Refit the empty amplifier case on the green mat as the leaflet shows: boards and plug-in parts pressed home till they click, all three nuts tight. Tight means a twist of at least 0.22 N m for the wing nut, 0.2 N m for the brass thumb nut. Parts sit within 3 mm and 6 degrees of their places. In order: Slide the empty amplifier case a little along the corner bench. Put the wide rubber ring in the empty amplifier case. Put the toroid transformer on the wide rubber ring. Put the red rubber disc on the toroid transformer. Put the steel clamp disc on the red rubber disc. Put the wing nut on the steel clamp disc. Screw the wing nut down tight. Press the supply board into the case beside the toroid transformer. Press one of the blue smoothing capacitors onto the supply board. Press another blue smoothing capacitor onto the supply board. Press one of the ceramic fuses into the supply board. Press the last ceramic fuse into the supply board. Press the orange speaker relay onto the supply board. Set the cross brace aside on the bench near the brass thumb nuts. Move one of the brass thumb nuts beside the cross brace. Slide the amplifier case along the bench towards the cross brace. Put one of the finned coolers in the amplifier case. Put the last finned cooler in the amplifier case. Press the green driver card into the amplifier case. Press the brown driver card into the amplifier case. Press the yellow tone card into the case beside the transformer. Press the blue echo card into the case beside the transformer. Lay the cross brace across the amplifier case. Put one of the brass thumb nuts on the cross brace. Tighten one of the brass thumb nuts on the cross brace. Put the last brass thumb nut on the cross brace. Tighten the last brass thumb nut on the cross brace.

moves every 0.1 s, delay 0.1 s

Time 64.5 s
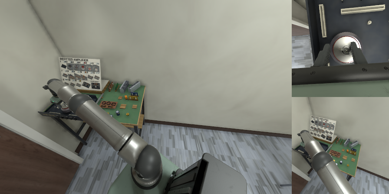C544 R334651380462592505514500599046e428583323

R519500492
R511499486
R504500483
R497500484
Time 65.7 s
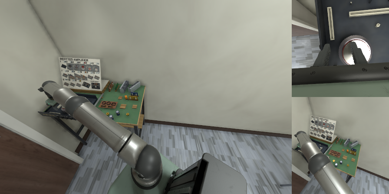C544 R328651376463593505514500599045e424589322

R508500515
R514500513
R519500509
R521501501
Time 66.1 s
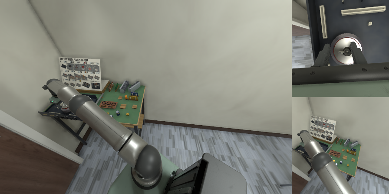C544 R332651380462592505514501599045e427585323

R521501495
R515500488
R508500484
R500500483
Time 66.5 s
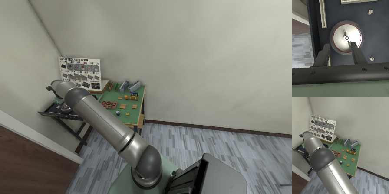C544 R339651377462592505514500599046e430575321

R493500484
R486500488
R482500493
R480500500
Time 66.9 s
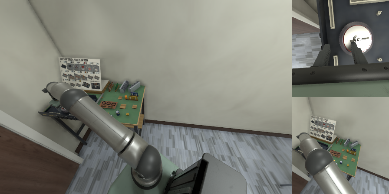C544 R335651371463593505514500599046e429573317

R480500505
R483500510
R490501515
R498500517
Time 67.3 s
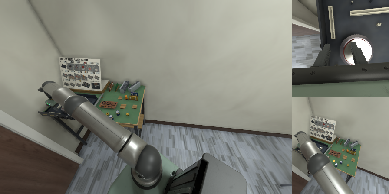C544 R328651374463593505514500599045e424585320

R505500516
R512500514
R518501510
R520500503
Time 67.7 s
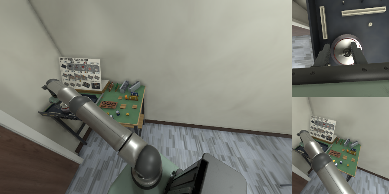C544 R332651380462592505514501599045e426586323

R521501497
R517500495
hold
R501500498
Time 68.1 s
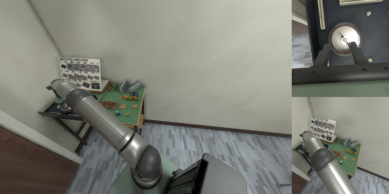C544 R338651379462592505514500599046e429577322

hold
R500500499
R501500497
R504500493
R504500491
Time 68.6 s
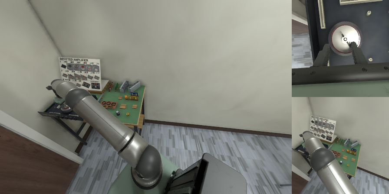C544 R338651378462593505514500599046e430576321

R501500493
R500500494
R499500494
R499500495
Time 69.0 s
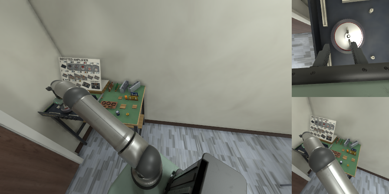C544 R339651376462593506515500599047e430573319

hold
hold
R500500500
R500497503
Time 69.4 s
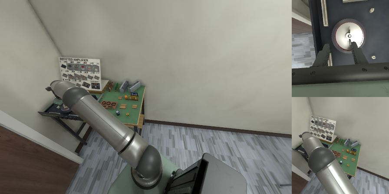C544 R339651376463593506515500599047e430573319

R500483503
R503470502e508488501
R518471506501502502500e518473500
R534482511501504504500
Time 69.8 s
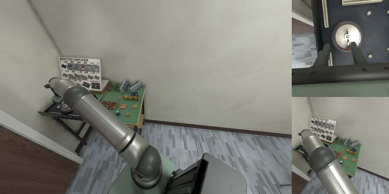C544 R341643377462592506515500599046e434567320

R544491514501505505500
R548496514501506506500
R550500515501506506500
R551499516501506506500
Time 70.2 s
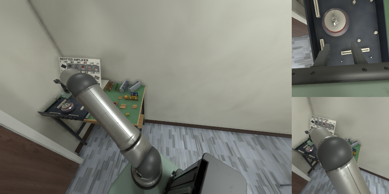C544 R357639382456589510522500598046e446554319

R550499516501506505500
R550499516501506505500
R550500515502506505500
R550500516502506505500
